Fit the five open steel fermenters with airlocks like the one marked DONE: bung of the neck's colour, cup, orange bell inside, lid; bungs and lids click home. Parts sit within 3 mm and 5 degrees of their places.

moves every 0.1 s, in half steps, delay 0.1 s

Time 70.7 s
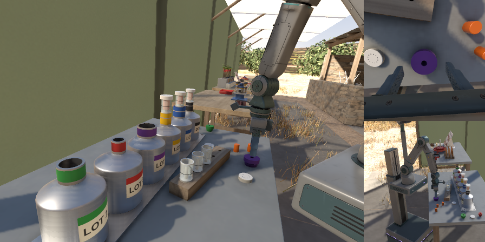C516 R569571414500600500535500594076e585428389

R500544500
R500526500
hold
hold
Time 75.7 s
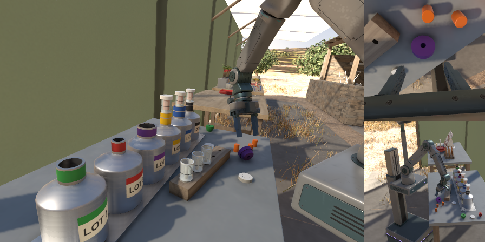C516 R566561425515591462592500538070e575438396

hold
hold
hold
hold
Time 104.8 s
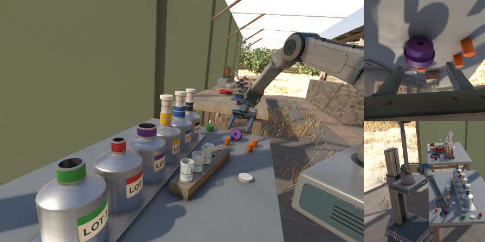C516 R570570474461574445580498440077e604475436

R504492506530504473500
R503492508530504473500
R503492508530504473500
R502490507530504473500
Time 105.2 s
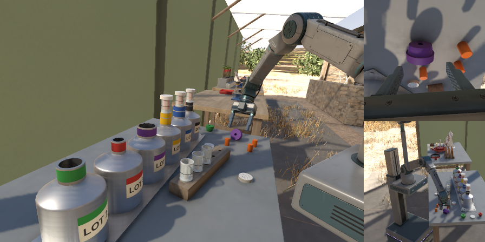C516 R571568475475590463578496437077e596462428

R502488505532506474500
R504488506532506474500
R504490506530504473500
R502490505528504472500
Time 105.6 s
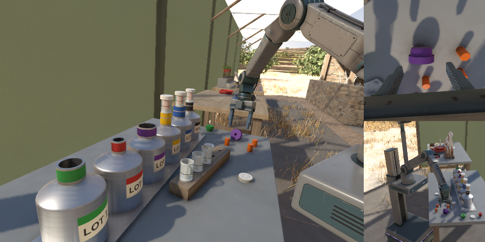C516 R572566477491598484574496433077e587453419

R500488504530504473500
R500488504530504473500
R500490504530504473500
R499492502530504473500
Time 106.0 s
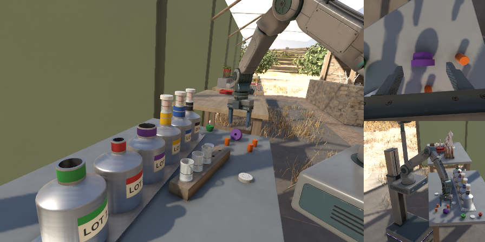C516 R573564478510599504572496430077e576449409

R496494500530504473500
R494496500530504473500
R494498500530506473500
R496498499530506473500
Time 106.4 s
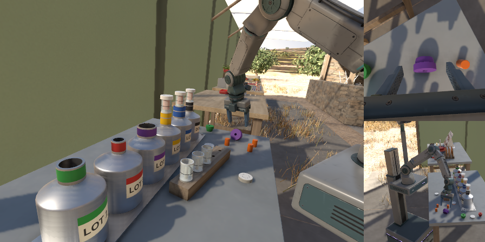C516 R572563478528593524569498428077e561452397

R496504499523504479500
R498514499517502485500
R500514500
hold
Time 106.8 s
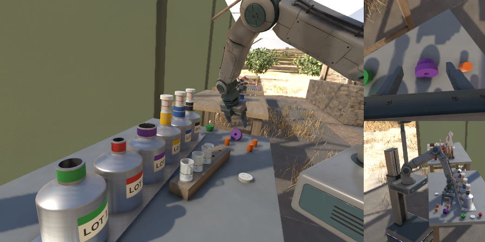C516 R571564478542583537567500425077e547461387

R500500500
hold
hold
R503518497500498500500
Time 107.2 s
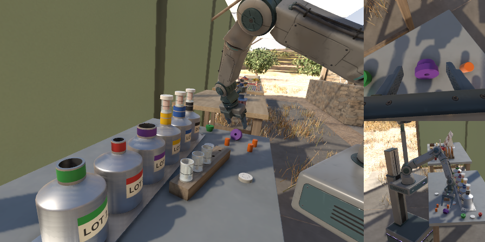C516 R571565478543582538566500425077e546462386

R504536495
R504548495
R500548500
R500546500
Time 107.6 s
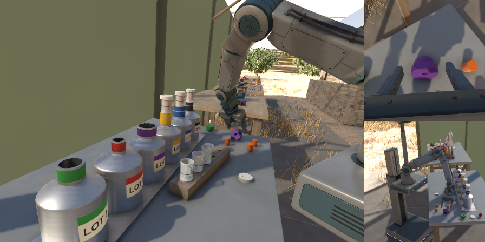C516 R572572477543582538567500426077e545466387

R500540500
R500524500
R500510500
hold
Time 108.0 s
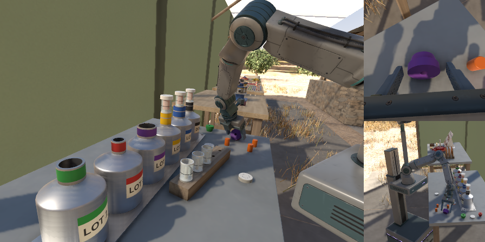C516 R572578477543582538567500426077e543471389

R500500500500500500465
hold
hold
hold
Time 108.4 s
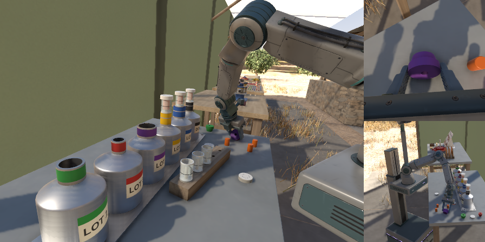C516 R572578477543582538567500426054e543472389

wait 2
R502488501495496502500
R501478503489494506500
R501482503480490512500
R500494500475488514500
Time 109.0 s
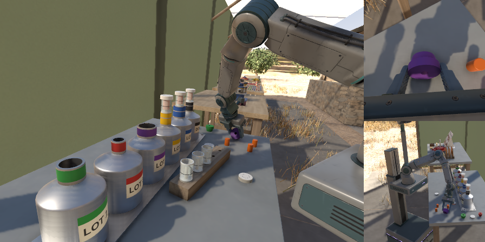C516 R572576477540584537569499427054e546468391

R498498499470486516500
R498498499469486518500
R499498497469484518500
R499500497469484518500
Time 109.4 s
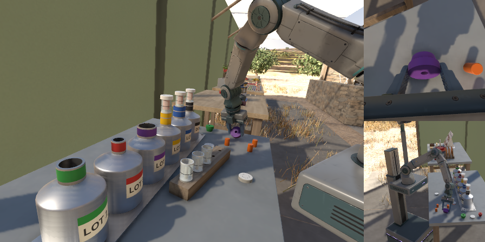C516 R571576477528593523575493435054e560458402

R499500497469484518500
R499500497469486518500
R499502497469486518500
R499500497469486518500
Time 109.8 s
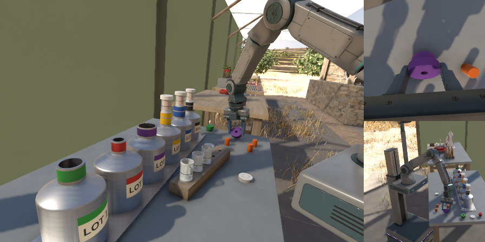C516 R571576477515599505583490445054e574455413

R499500497469484518500
R500500496470484516500
R500500496470484516500
R500498496469486518500
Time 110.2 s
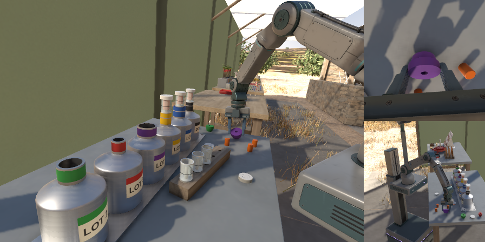C516 R571576476503599485590490457053e585459422

R501498498469486518500
R501500496469486518500
R498500495469484518500
R498500493470484516500
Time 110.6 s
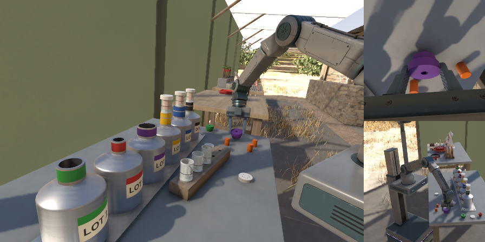C516 R570576475494593464595494468053e592467430

R500508496475488514500
R501514496483492511500
R501512496492496505500
R501504498
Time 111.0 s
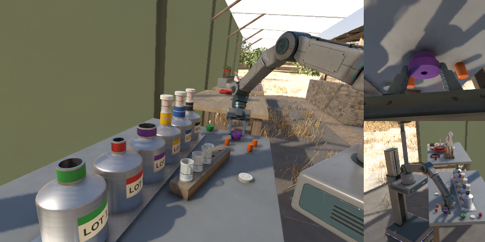C516 R570577475489584448597499477053e596478435

R498500499500500500500
hold
R500500500
hold
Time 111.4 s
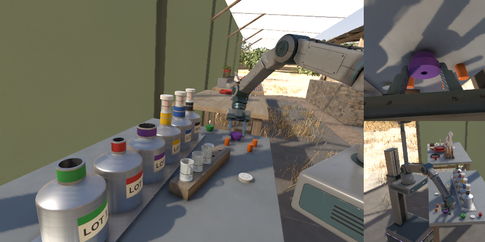C516 R570577474488584447598500478053e597479436

R500504500
R500506500
R500506500
R500506500
R500506500
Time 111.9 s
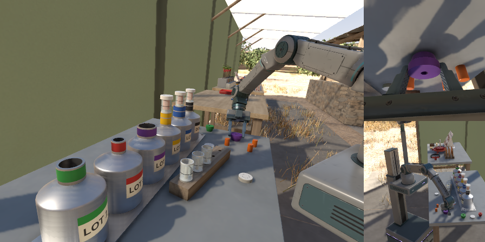C516 R570579474488584446598500478053e597480436

R500506500
R500500500
hold
hold
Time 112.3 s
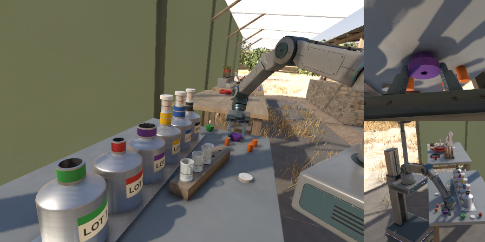C516 R570579474488583446598499478053e597480436

hold
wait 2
R500500500500500500523
hold
hold
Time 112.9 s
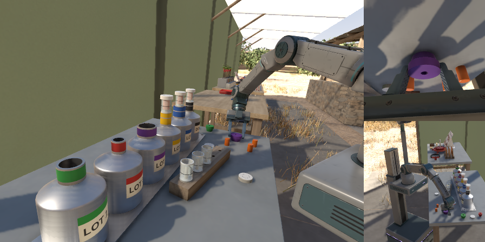C516 R570579474488584447598500478055e596480436

hold
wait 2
R502484501503498499500
R502470501506494500500
R501466503516486502500
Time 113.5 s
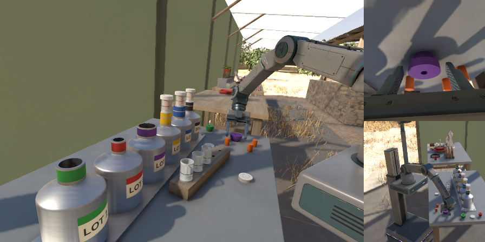C516 R570578474489584447598499478076e596479436

R500478504523478502500
R502484505527474502500
R502486505528474500500
R502486505528474500500
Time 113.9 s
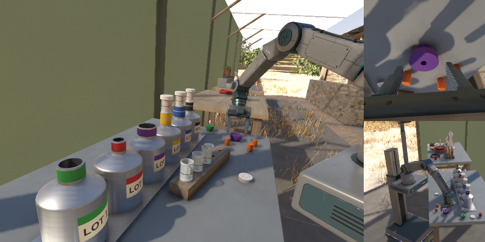C516 R570573475494590458600503491076e595469431

R500486506527474502500
R500486504527474502500
R500484504527474502500
R499484502527476502500
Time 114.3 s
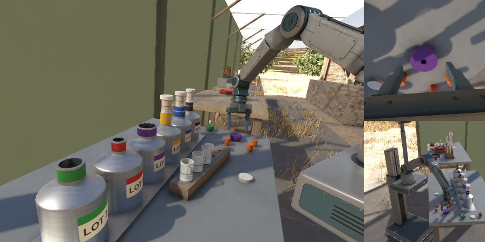C516 R571570476499597476599504510076e594459426

R499486502527476502500
R496494499525476501500
R498502495522480500500
R500504496513488501500
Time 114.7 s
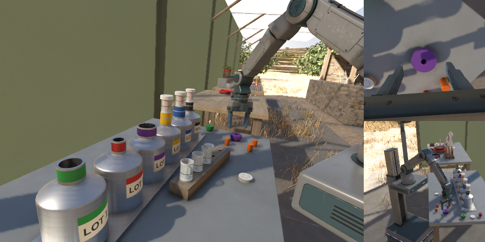C516 R571568476500600494596502528076e593450419

R501502498
R499500502502500501500
hold
hold
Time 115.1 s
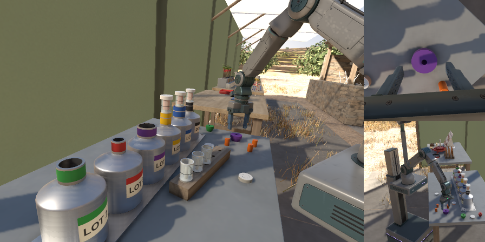C516 R571569476500600500594500533076e593448418

R501522498
R501546498
R501556498
R500546500
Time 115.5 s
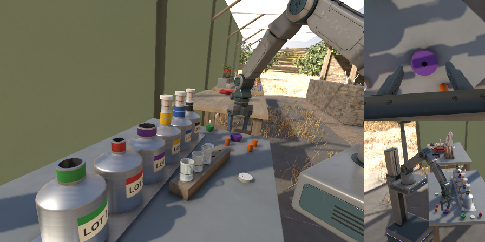C516 R571573476500600500595500533076e592450419

R500526500
hold
hold
R500498500500500500467
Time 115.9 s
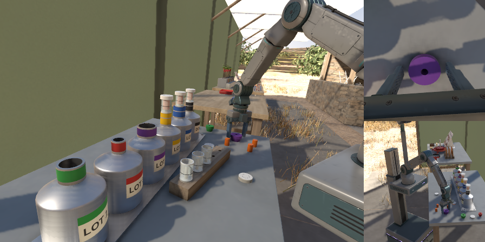C516 R571579476500600500595500533076e591454422

R500500500
hold
hold
hold
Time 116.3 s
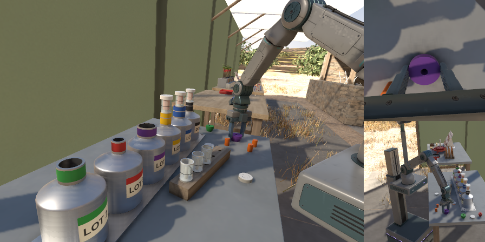C516 R570579476500600500595500533053e591454422

hold
R501490498
R501480498
R500474500
R500476500
R500484500
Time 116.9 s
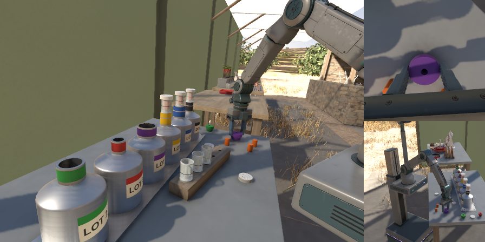C516 R571576475500600500595500533053e592452420

hold
hold
hold
R497474492
R488450480500498500500
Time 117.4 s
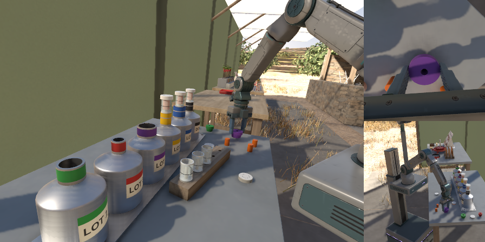C516 R571574475500600500595500533053e592451420

R472434455500490500500
R457440430500482500500
R445446414500478500500
R441450409500478500500
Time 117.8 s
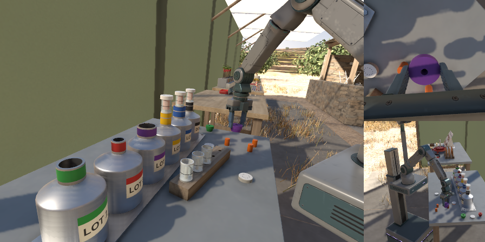C516 R566563467500600500592500538053e592442411

R438454410498478499500
R436458411498478499500
R433460412498478499500
R431462413500478500500
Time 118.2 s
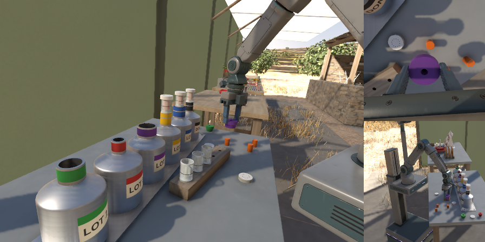C516 R553554449500600500585500552053e589432399

R428464414500478500500
R426464415500478500500
R423466417498478499500
R420466420498478499500
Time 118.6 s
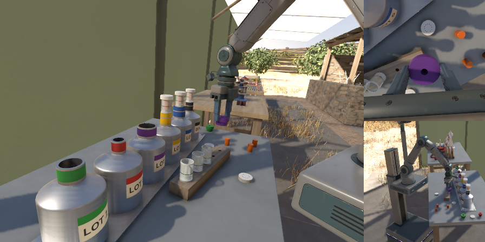C516 R539546432500600500576499565053e586427388

R417468421500476500500
R416470423499478502500
R414470424499478502500
R412472429500478500500
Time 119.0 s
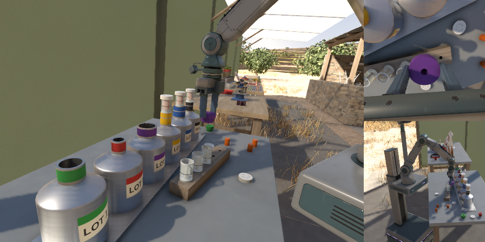C516 R523540416501600500565500576053e581426380

R409474430500478500500
R408476432500478500500
R406474433499478502500
R404478437500478500500
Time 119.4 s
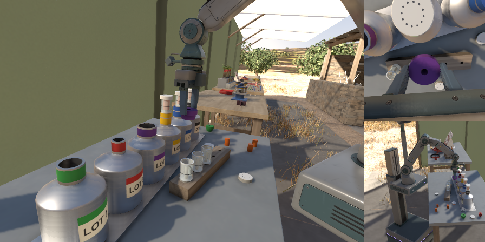C516 R505535402501600500552500585053e574429376

R403480441500478500500
R406486444500478500500
R419494454499484502500
R438504465499492502500
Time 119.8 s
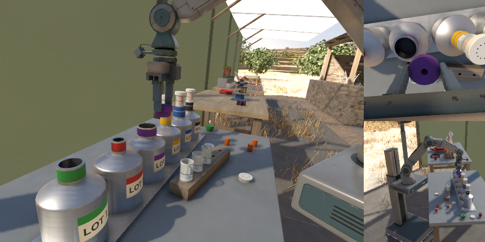C516 R485531389501600500538500592053e563435373

R466506483
hold
hold
hold
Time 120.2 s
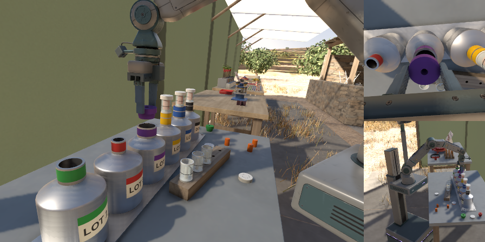C516 R477531385500600500535500594053e557440372

hold
R499520502
R501540503
R501550503
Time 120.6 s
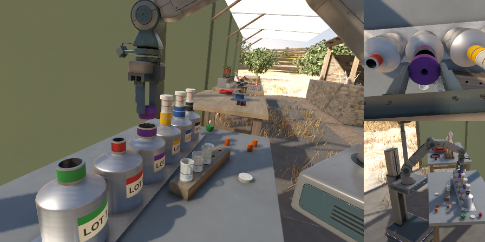C516 R477532385500600500535500594053e557440372

R500542500
R501534498
R500530500
R500528500
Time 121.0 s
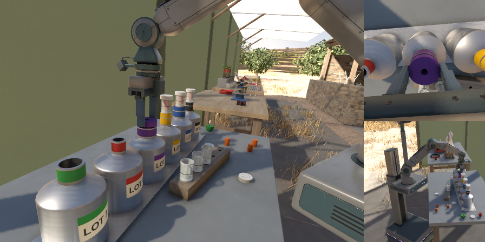C516 R477541385500600500535500594054e555443373

R500540500
R500542500
hold
hold
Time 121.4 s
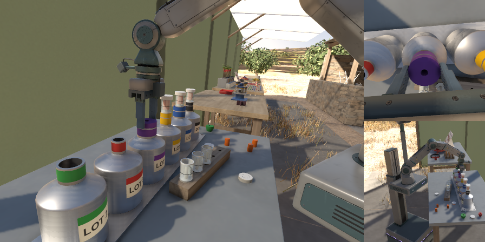C516 R477542385499600500535500594053e554444373

R500522500
R500508500
R500500500
R500496500
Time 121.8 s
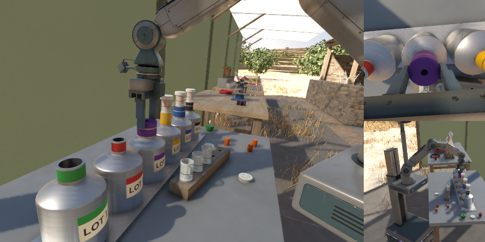C516 R477542385499600500535500594053e555443373

hold
hold
R500496500499498497518
hold
hold
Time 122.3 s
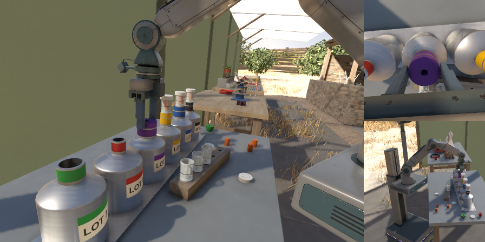C516 R477542385499600500535500594070e555443373

R503500499501500498500
R504484500
R506458500
R529446507500494500500
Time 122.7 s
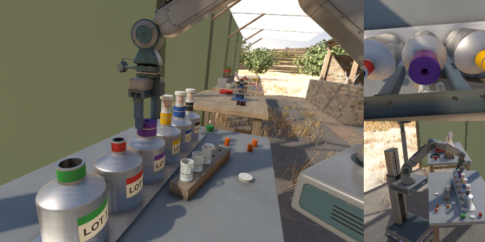C516 R477541385500600500535500594071e555443373

R568458518500484500500
R599486526500476500500
R613510529500474500500
R612532526498472499485
